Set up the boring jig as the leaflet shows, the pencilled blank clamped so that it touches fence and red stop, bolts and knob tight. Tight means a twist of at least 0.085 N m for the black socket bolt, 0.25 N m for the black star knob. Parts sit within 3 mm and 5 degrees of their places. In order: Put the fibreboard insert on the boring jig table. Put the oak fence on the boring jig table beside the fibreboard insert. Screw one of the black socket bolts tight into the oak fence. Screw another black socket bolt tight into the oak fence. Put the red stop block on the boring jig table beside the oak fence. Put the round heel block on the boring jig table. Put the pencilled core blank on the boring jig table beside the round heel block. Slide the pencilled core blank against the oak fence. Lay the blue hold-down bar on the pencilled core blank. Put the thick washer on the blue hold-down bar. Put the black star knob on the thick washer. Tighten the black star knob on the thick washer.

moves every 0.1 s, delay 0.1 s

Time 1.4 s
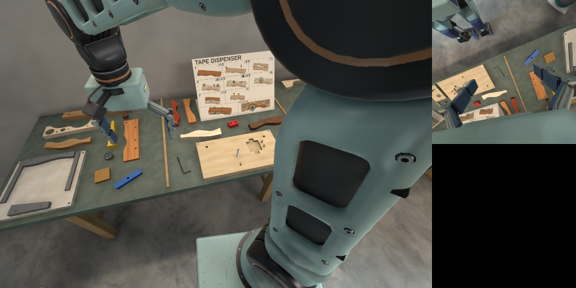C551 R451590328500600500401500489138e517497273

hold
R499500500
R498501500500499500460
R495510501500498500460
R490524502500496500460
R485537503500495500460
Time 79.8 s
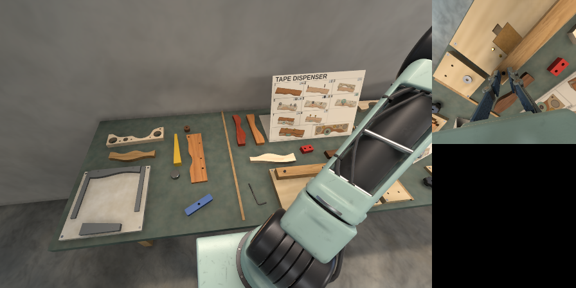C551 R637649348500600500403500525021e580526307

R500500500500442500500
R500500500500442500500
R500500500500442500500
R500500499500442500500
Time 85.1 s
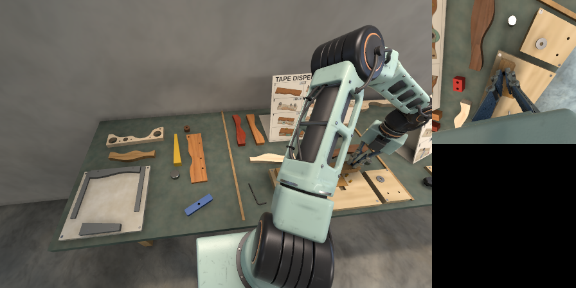C551 R637649348500600501551501414009e559541335

R499500501499527501500
R499500501500512501500
hold
hold
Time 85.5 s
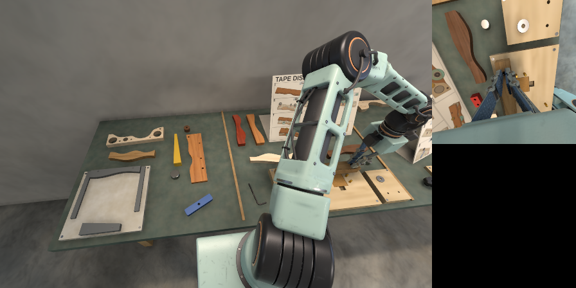C551 R638649348500600501519501402009e559543336

R499500501500499500512
hold
hold
hold
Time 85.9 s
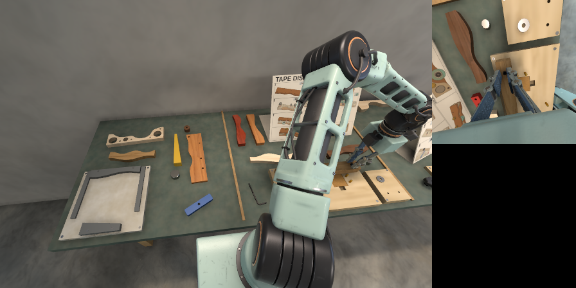C551 R637649348500600501520501402021e559542336

R500500499500496500500
R500500499500477500500e502498498
R500500499500457500500
R500500500500447499500
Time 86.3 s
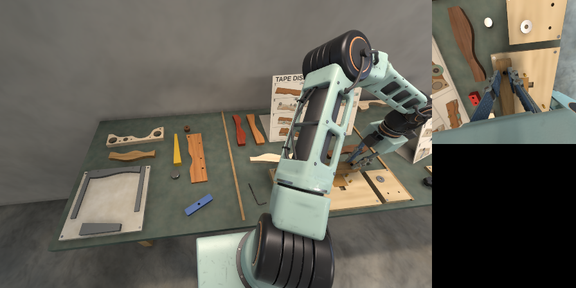C551 R637649348500600500542501409021e560541335

R500500500501445499500
R500500500501445500500
R501500500500446500500
R500500501500445499500
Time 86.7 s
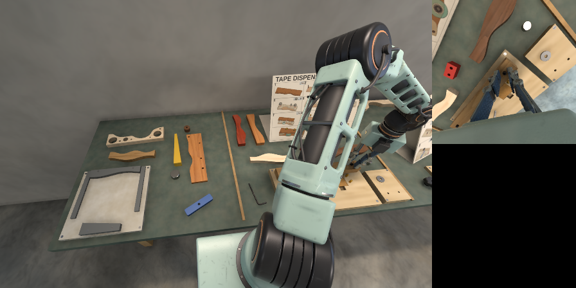C551 R637649348500600501595500469021e563536330

R499500500501445500500
R500500500501446500500
R501500500500446500500
R500500500500446499500
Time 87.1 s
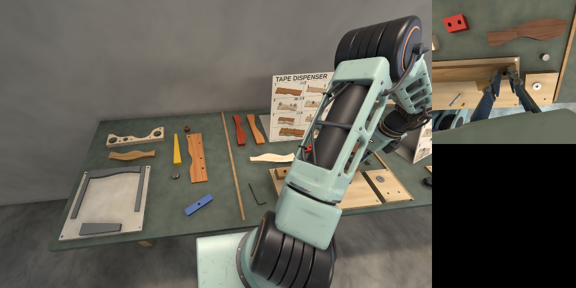C551 R637649348500600501587500549021e568532324

R500499500501445500500
R500499500500445500500
R500500500500445499500
R500500500501445499500
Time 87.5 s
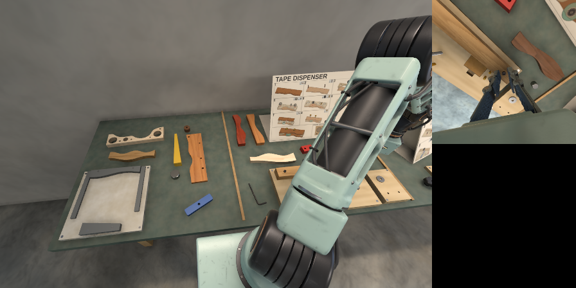C551 R637649348500600500523500597021e572528318

R500500499500445500500
R501500500500446500500
R500500501500445500500
R500500500500445500500
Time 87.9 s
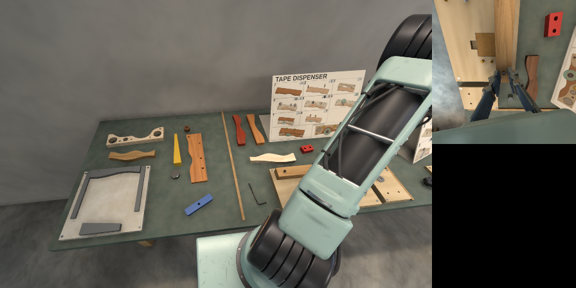C551 R637649348500600501444500583021e577526312

R500500499500445500500
R500500500500445500500
R500500500500445500500
R500500500500446500500
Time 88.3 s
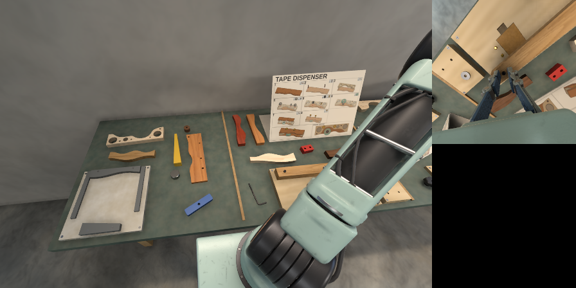C551 R637649349500600500401500515021e581526306

R500500500501445500500
R500500500501445500500
R500500500500445500500
R500500500500446500500
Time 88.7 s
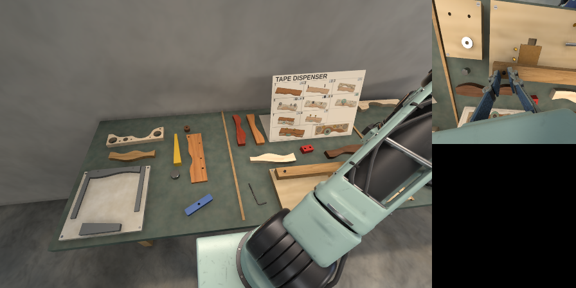C551 R637649349500600501422500437021e586526300

R500500500500445500500
R500500499500446500500
R500500500500446500500
R500500500500445500500
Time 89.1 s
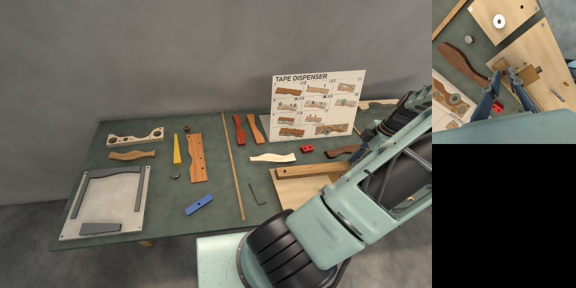C551 R637649349500600500493500400021e591527294

R500500500500447500500
R500501500500456500500
R500501500500467500500
R500500499500482500500
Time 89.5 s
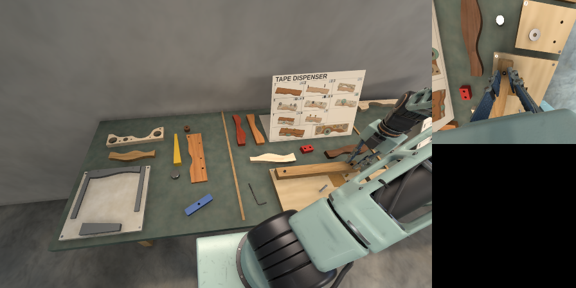C551 R637649349500600500560500420021e594529290

Re504502494
R500500500501499500500
hold
hold
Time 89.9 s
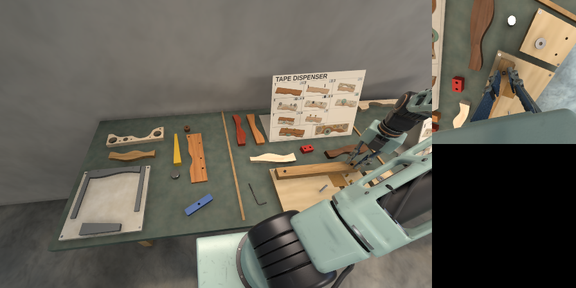C551 R637649349500600501568501427021e595529288

R500500501500500500479
R500500500
hold
hold
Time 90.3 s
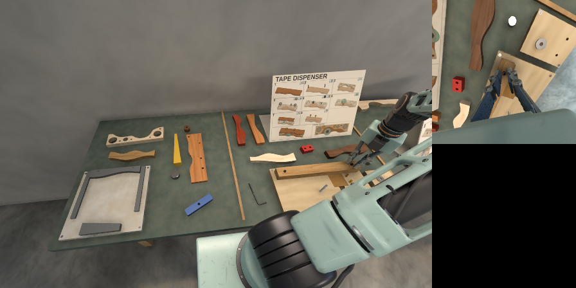C551 R637649349500600501569501427008e595529288

hold
hold
R500500500500504500500
R500500500500524500500
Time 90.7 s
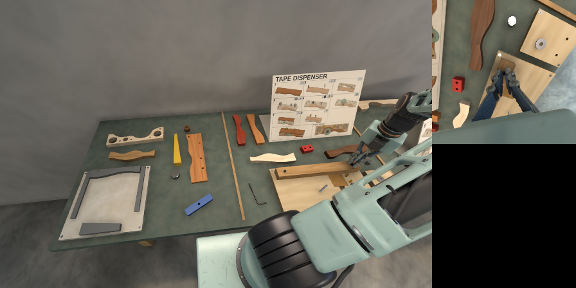C551 R637649349500600501568501427008e595529288

R500500500500546500500
R500500500500555500500
R500500500499557500500
R500500500499557501500
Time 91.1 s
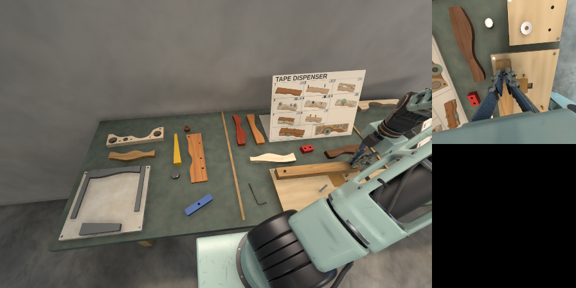C551 R637649349500600501508501400008e591527294

R500500500500558500500
R500500500500558500500
R500500501500557500500
R500500501499556500500
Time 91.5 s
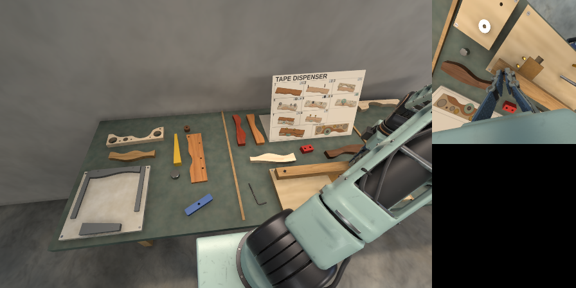C551 R637649348499600501429500430008e586526300

R500500501499557500500
R500500501500557500500
R500500501500558500500
R500500501500557500500
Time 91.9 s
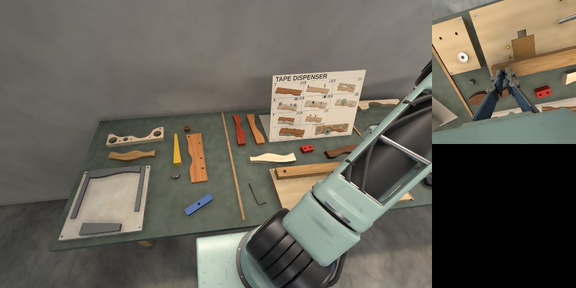C551 R637649348500600501400500508008e581525306

R500500501500558500500
R500500501500557500500
R500500501500557500500
R501500501500557500500
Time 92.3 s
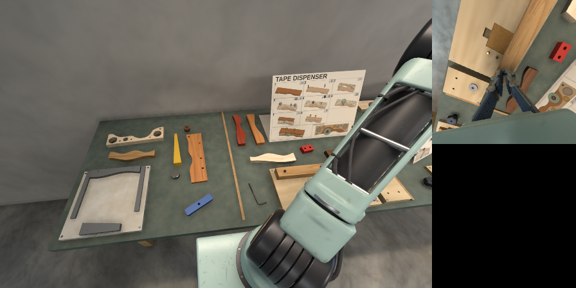C551 R637649348500600501441499581008e576526312

R501500501500558500500
R501500501499557500500
R501500501499557500500
R501500500500558500500
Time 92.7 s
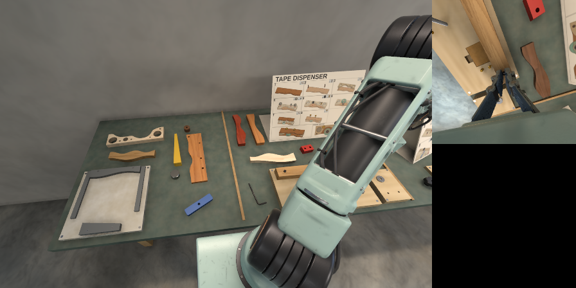C551 R637649348500600500524500597008e572529319

R501500500500557500500
R501500500500557500500
R501500500499557500500
R501500500499558500500
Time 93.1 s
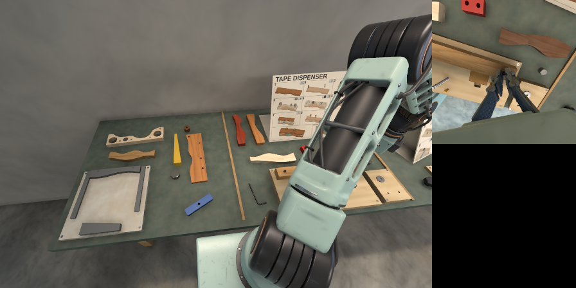C551 R637649348500600501589500546008e567532324

R501500500499556500500
R500500500499546500500
R500500500500535500500
R500500500500520500500
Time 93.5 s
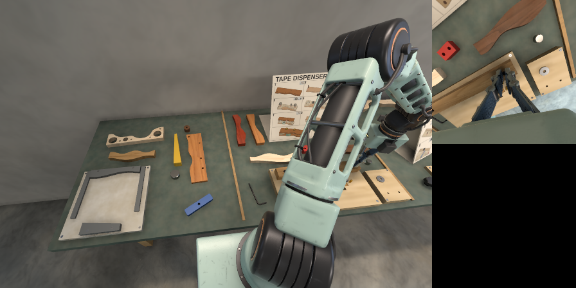C551 R637649348500600501596501472009e564535329

hold
hold
hold
R500500499500510500500
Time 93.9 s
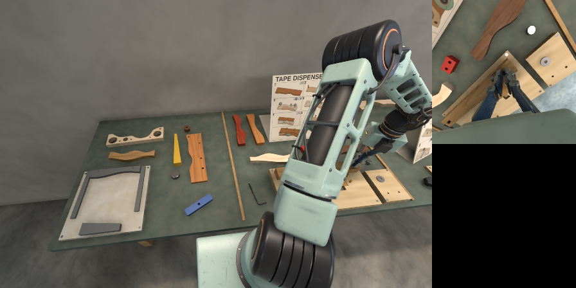C551 R638649348500600501592500462009e563536329

R500500499500519500500
R500500500499515500500
hold
R500500500500501500500
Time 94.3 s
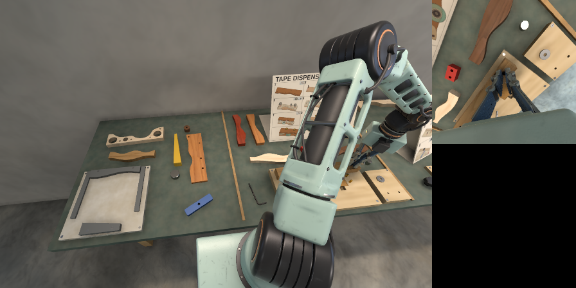C551 R638649348500600500584500445009e562537331

hold
R500500500500500500513
hold
hold
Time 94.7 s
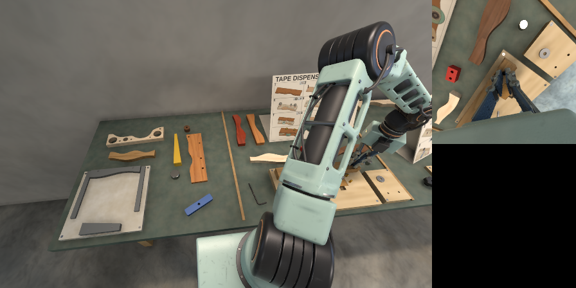C551 R638649348500600500583500445017e562537331

hold
R500499500
R500494500
R499488501500498500500
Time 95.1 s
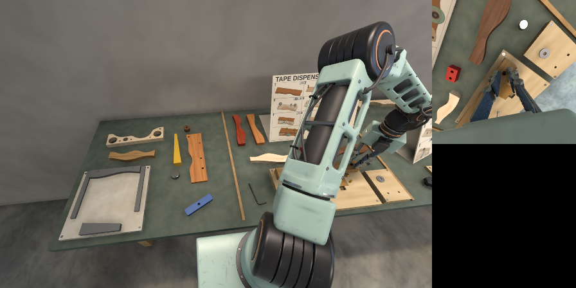C551 R637648348500600500583500445022e562536330

R494483505500487500500
R488481510500475500528
R482484515500465500500e488486494
R479490517500458500500e488488495
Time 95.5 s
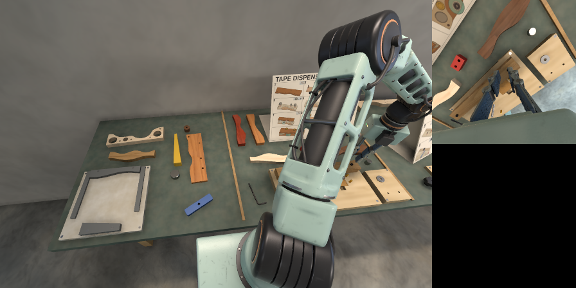C551 R633641352500600501597500475031e558531328

R479495518500456500500
R479497518500456500500
R479498518500456500500
R479499518500456500500
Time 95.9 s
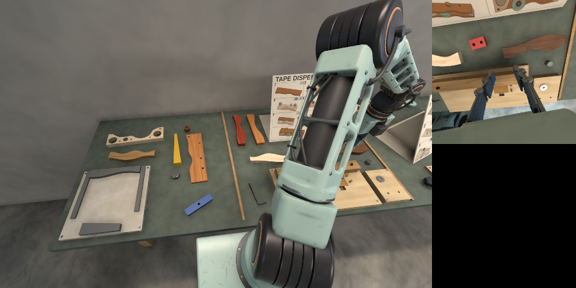C551 R624639360500600500591500540050e555526326

R480499518500456500500
R479501518500456500500
R479502519501456500500
R479504518500456500500
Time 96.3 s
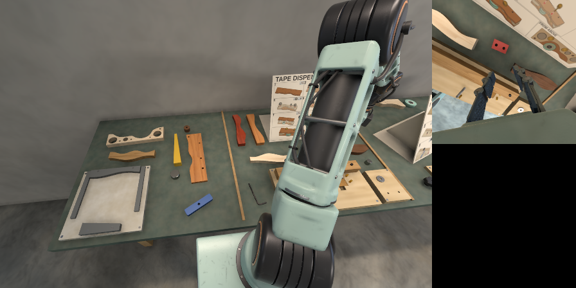C551 R614640368500600500547500588050e553524323

R479508518500456500500
R480512518500458501500
R484519515500465501500
R488524511500474500500
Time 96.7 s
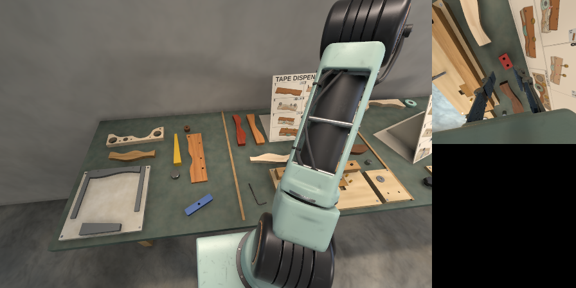C551 R606645375500600500488500599050e554525325

R493522505500486500500
R497514501
R500507500
R500502500501500500500
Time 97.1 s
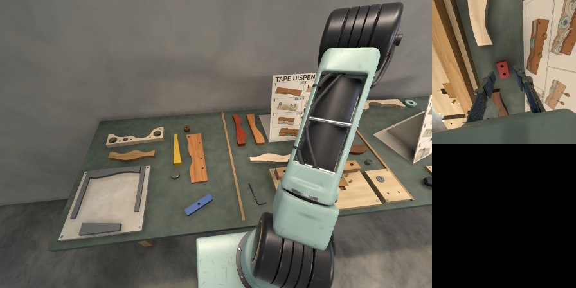C551 R604652377500600499475501597050e555528327

hold
hold
R501503500500500500494
R502508499
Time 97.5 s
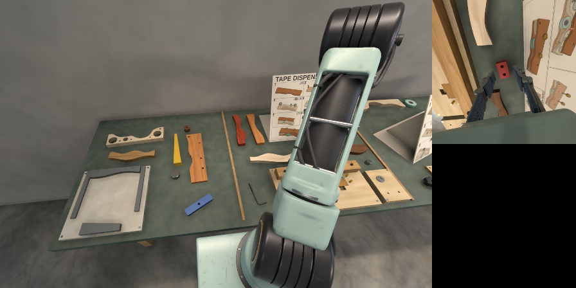C551 R604652377500600500475500597048e556528327

R502512499
R501514499500501500500
R500514499
R500512500
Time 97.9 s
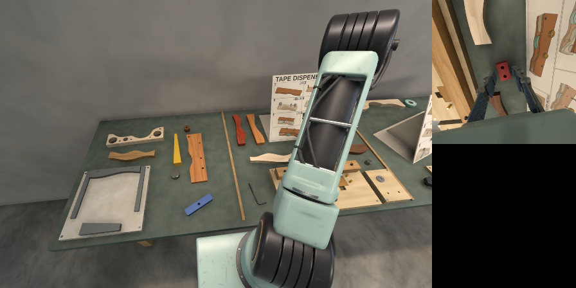C551 R605658376500600500476500597044e557531328

R500508500
R500505500
R500503500
hold
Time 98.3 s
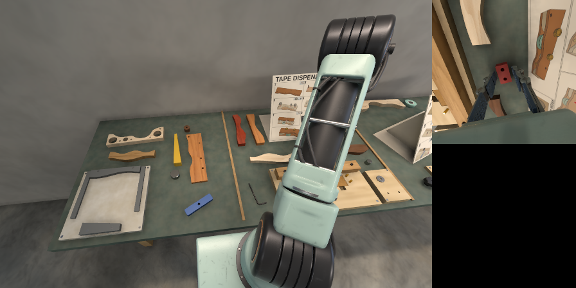C551 R605660376500600500476500597044e558532329

hold
hold
R500499500500500500471
hold
R500500500
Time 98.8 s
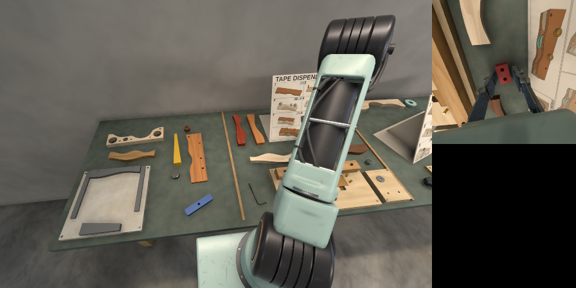C551 R605660376500600500476500597033e558532329

hold
hold
hold
R500497500
R500491500
